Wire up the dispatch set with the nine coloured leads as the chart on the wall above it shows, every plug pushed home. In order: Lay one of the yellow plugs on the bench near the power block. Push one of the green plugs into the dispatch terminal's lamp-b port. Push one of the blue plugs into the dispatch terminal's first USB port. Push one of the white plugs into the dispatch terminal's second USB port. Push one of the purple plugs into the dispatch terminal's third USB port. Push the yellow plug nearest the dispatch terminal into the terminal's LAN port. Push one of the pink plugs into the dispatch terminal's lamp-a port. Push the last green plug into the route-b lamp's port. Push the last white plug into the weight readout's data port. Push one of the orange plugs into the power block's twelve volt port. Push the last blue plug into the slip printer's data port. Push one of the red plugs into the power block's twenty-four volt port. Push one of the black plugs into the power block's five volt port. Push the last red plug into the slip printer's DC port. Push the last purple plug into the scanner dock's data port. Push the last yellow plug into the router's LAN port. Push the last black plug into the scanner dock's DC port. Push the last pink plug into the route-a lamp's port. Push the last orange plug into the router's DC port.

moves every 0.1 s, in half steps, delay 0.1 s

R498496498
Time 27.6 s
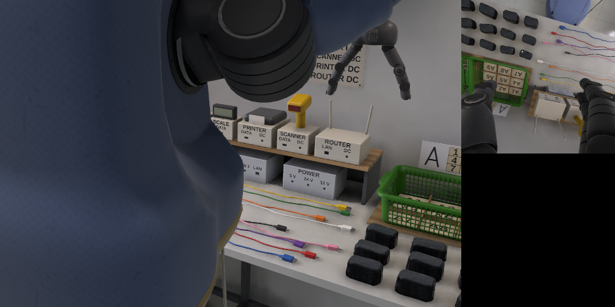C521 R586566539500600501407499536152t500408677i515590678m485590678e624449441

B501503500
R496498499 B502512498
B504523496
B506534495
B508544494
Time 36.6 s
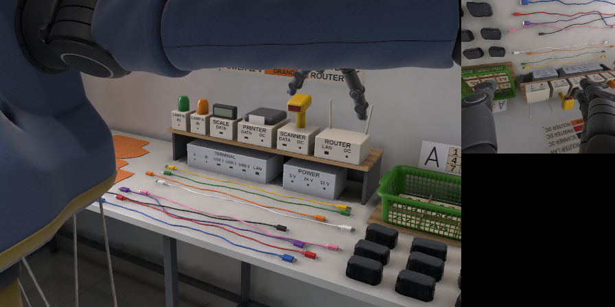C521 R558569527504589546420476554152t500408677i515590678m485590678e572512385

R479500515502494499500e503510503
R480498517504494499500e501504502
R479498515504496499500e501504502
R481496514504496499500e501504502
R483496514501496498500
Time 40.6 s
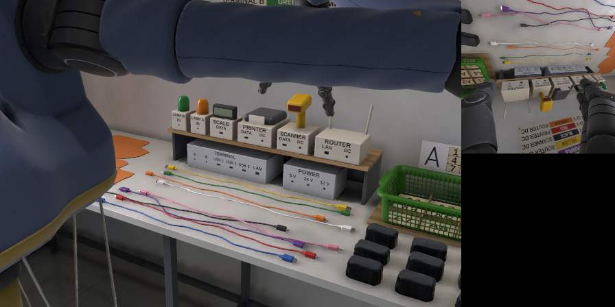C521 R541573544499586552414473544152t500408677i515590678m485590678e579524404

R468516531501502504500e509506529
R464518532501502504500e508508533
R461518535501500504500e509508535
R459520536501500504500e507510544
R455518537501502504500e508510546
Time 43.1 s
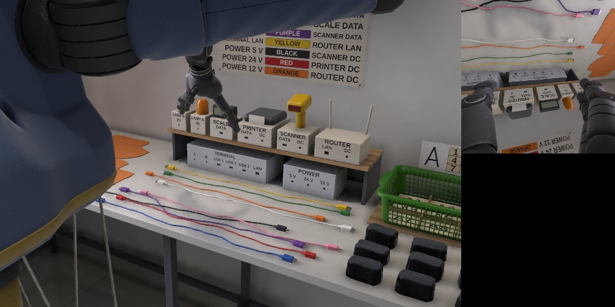C521 R483598586510583554414479548152t500408677i515590678m485590678e571500502

R490502507504502486500e463440551
R495500506502502487500e463442545
R498498507505502488500e464444538
R502496506505504488500e462448539
R507494504504504486500e461450537
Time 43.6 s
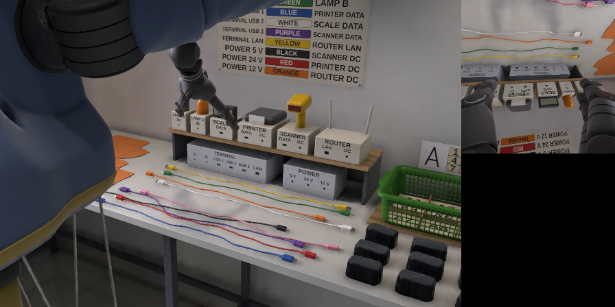C521 R483598588520579558414487549152t500408677i515590678m485590678e560484516

R510492505506502486500e461448531
R512490505507502488500e461448524
R513488502505502488500e463452522
R513488502505502488500e465456521
R514488504505502490500e467462516
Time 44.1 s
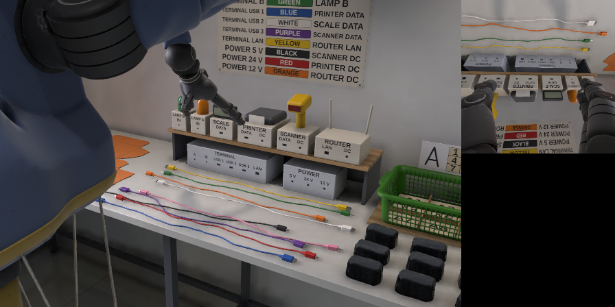C521 R488596589530573561413494550152t500408677i515590678m485590678e548469524

R516486504505502490500e469464514
R515486502505502490500e471468513
R513486502506502492500e474472510
R511486503504502493500e479476506
R511486501504502493500e483480505
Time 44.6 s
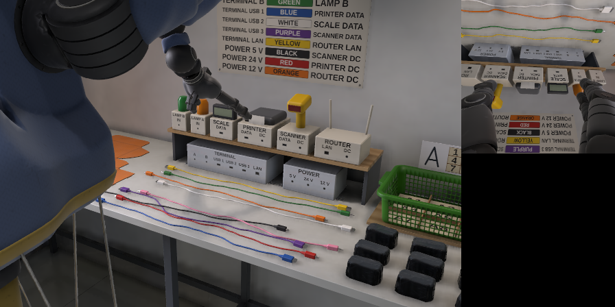C521 R493593591536567564414498551152t500408677i515590678m485590678e539459528

R510488499503502495500e486486502
R506490500503502495500e489488504
R504492501e494492500
R500494500501500498500
R499494498
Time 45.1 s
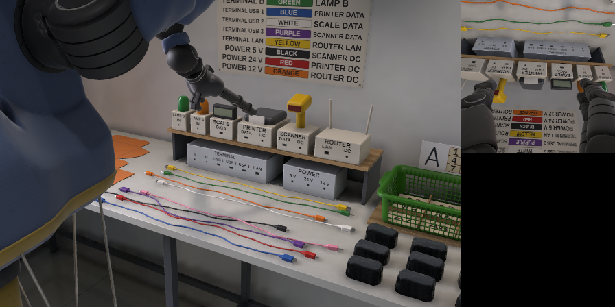C521 R495591591539565566414500552152t500408677i515590678m485590678e534455530

hold
R498498499
hold
hold
hold
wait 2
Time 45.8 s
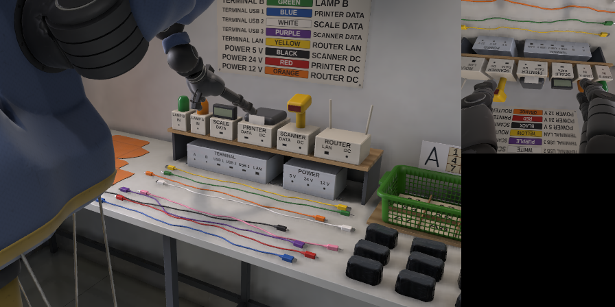C521 R496591591539564566414500552152t500408677i515590678m485590678e534455530

R497498497
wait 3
E488498
E464495
E439491
E430490
E443492
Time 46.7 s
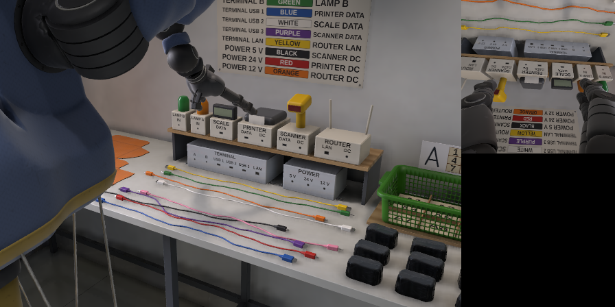C521 R496591591539564566414500552152t500408677i515590678m485590678e534455530

hold
hold
hold
hold
hold
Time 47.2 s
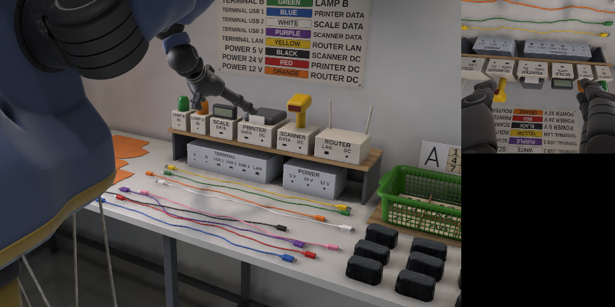C521 R496591591539564566414500552152t500408677i515590678m485590678e534455530

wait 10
R494498499
R488506504497494502500
R481514508493486505500
R475520513490478507500
R468526520489472508500
R463530524487468509500
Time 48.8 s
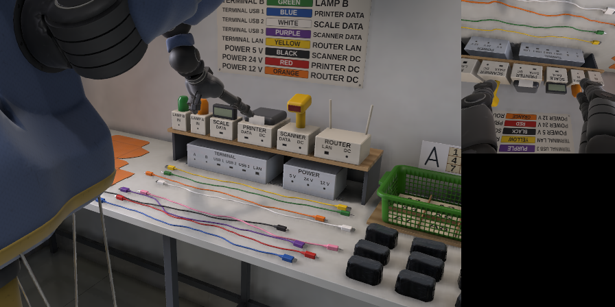C521 R491596594530569565409500542152t500408677i515590678m485590678e548464520

R458532527484466509500e603606418
R456530528484464509500e587604429
R461532528484464509500
R459530529484464509500
R458532527483464507500
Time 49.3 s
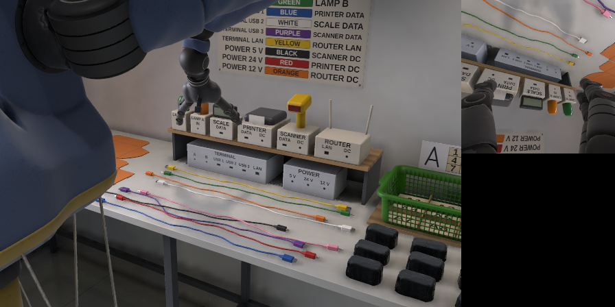C521 R481605601506580559401498512152t500408677i515590678m485590678e563483510

R459532529482466505500
R459532529482466505500e499524516
R461532528483466504500e490518524
R461534528482466503500
R459534529481466501500
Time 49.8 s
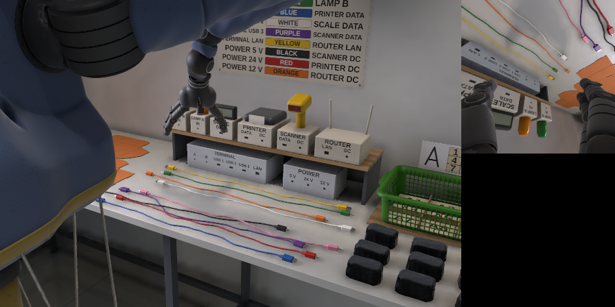C521 R470615608487589544402494482152t500408677i515590678m485590678e560488518

R457532530482468498500
R458534527483468497500
R458532527483468497500e450510567
R458532527482468495500e440502571
R456532528482468495500
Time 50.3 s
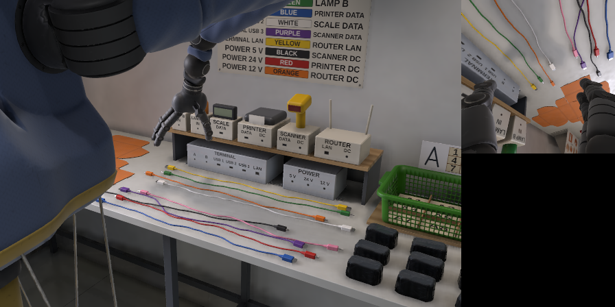C521 R459625616478595523412491454152t500408677i515590678m485590678e547489535

R456534528483468493500
R459532529484468492500
R457534530484470492500
R456534528485470489500
R456534528486468488500e395508576
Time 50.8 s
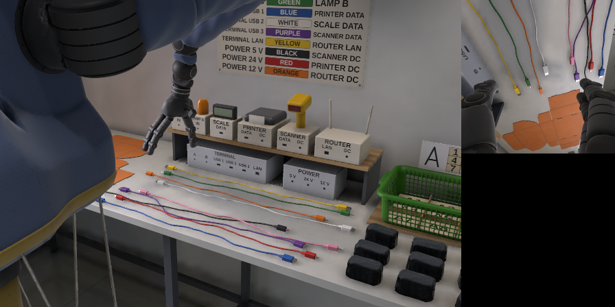C521 R448635623481598501429486431152t500408677i515590678m485590678e525492556

R457536525488470489500e391510572
R464544523490474490500e409530559
R473550517493482490500e442562543
R484542509495490493500e470558526
R494528502
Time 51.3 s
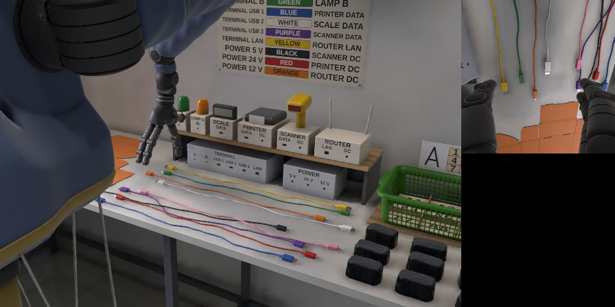C521 R440647629491599487445484418152t500408677i515590678m485590678e505501569

R496514498502498499500
R494506499
hold
hold
hold
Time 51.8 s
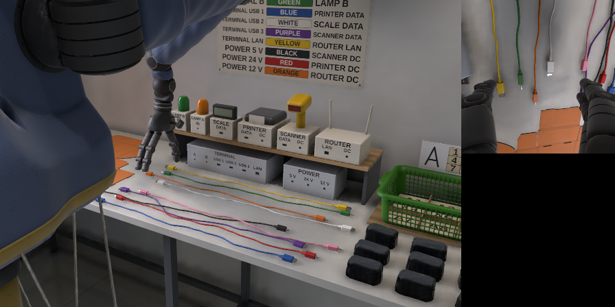C521 R439650629492599487446485417152t500408677i515590678m485590678e504503570

hold
R499498498
hold
R499498498
hold
R499498498
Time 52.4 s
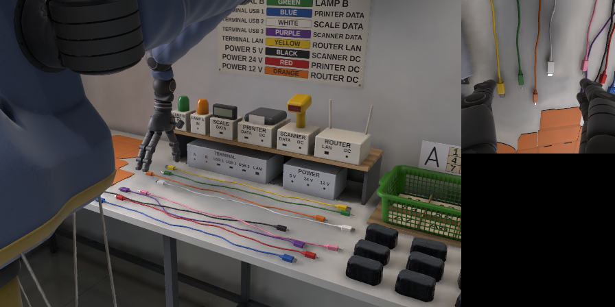C521 R440651629492599487446485417152t500408677i515590678m485590678e505503570

hold
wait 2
R491504484
R483514468
R480522461
R482524464
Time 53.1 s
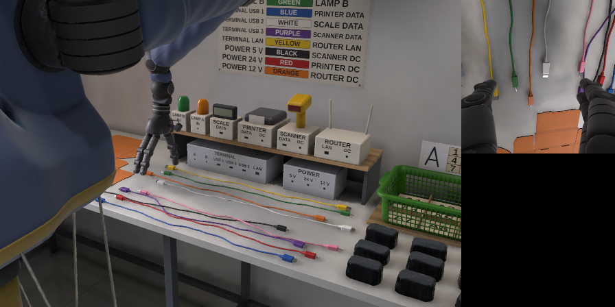C521 R437654624492599487446485417152t500408677i515590678m485590678e506505569

R488524476
R493522490
R491512487
R485504479
R482500474e492500503
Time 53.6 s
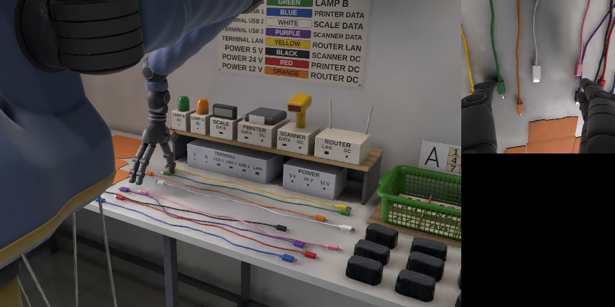C521 R435658619492599487446485417152t500408676i515590678m485590678e507508570

R483496475e492498503
R490482490
R499468508498500501500
R508472539
R514484561
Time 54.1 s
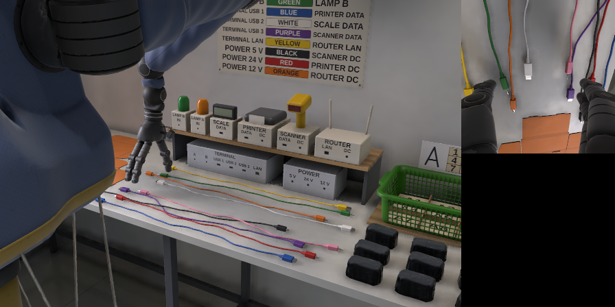C521 R433654620491599487446485417152t500408676i515590678m485590678e506505570

R515494570
R514500568
R511510546
R504518524
R499520506
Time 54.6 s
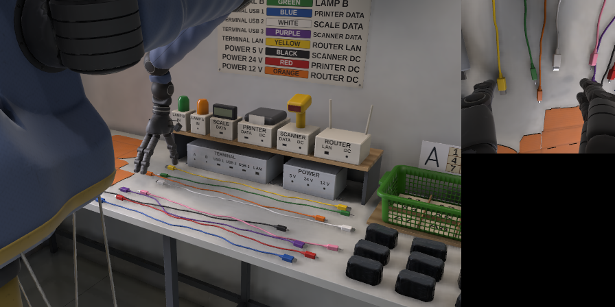C521 R437656634491599486446484417152t500408676i515590678m485590678e500508573

R495518496e487514506
R492510489
R488498484
R494486487
R499472496
